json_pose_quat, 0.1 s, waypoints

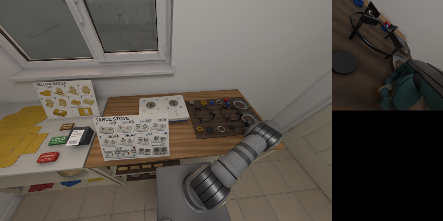R 405 -491 28, 4 -2 -100, 90 -43 4, 1, tips 15 28 90, 16 46 92, 6 37 53. Base. Head -6 49. Camera 18 149 753, 66 -6 -75, -10 -100 0
{"arm": {"position": [0.405, -0.491, 0.028], "rotation": [0.017, 0.846, 0.534, 0.010], "gripper": 0.001, "thumb": [0.015, 0.028, 0.090], "index": [0.016, 0.046, 0.092], "middle": [0.006, 0.037, 0.053]}, "base": [0.000, 0.000, 0.000], "head": [-0.099, 0.851]}

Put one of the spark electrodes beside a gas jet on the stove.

{"arm": {"position": [0.409, -0.481, 0.098], "rotation": [0.017, 0.844, 0.535, 0.009], "gripper": 0.000, "thumb": [0.015, 0.031, 0.088], "index": [0.017, 0.041, 0.089]}, "base": [0.000, 0.001, 0.001], "head": [-0.109, 0.840]}
